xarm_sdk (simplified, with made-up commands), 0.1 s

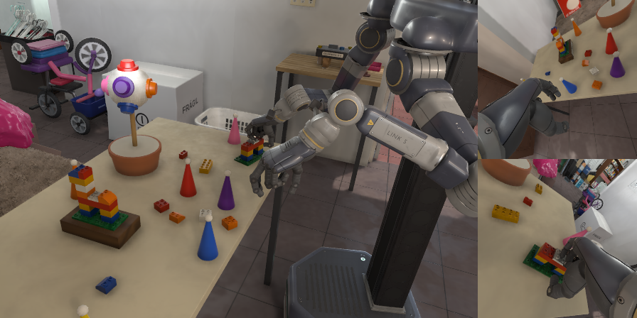R 426 -99 812, 3 -1 -100, 83 -56 3, 25, tips 16 19 107, 17 73 104, 6 44 74, -10 40 65, -21 39 60. L 371 392 952, 1 -1 -100, -98 -17 0, 56, tips 15 -11 124, 24 -82 125, 7 -82 126, -10 -40 66, -22 -39 60. Base. Camera 407 1106 1422, 6 -87 -49, -99 -10 5
right.set_servo_cartesian([425.8, -98.9, 812.3, 178.0, -0.6, 56.2])
right.set_gripper_position(219)
right.move_thumb(16.4, 18.7, 106.7)
right.move_index(16.9, 73.3, 104.2)
right.move_middle(6.0, 43.7, 74.0)
right.move_ring(-9.6, 40.1, 65.2)
right.move_little(-21.2, 38.7, 59.6)
left.set_servo_cartesian([370.8, 391.6, 952.1, -179.8, -0.4, -80.0])
left.set_gripper_position(494)
left.move_thumb(14.6, -11.2, 124.3)
left.move_index(23.9, -82.1, 125.4)
left.move_middle(6.6, -81.9, 125.7)
left.move_ring(-10.1, -40.4, 65.5)
left.move_little(-21.8, -38.7, 59.7)
base.move(0.0, 0.0, 0.0)

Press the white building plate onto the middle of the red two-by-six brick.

right.set_servo_cartesian([424.1, -97.7, 818.8, 180.1, 0.0, 56.3])
right.set_gripper_position(229)
right.move_thumb(16.4, 17.8, 107.1)
right.move_index(15.9, 76.3, 109.3)
right.move_middle(6.0, 43.4, 73.4)
right.move_ring(-9.6, 40.2, 66.0)
right.move_little(-20.9, 38.7, 59.5)
left.set_servo_cartesian([373.0, 390.8, 951.7, -179.9, -0.3, -80.0])
left.set_gripper_position(495)
left.move_thumb(14.7, -11.3, 124.3)
left.move_index(23.8, -82.3, 125.4)
left.move_middle(6.6, -81.8, 125.7)
left.move_ring(-10.2, -40.4, 65.1)
left.move_little(-21.5, -38.6, 59.8)
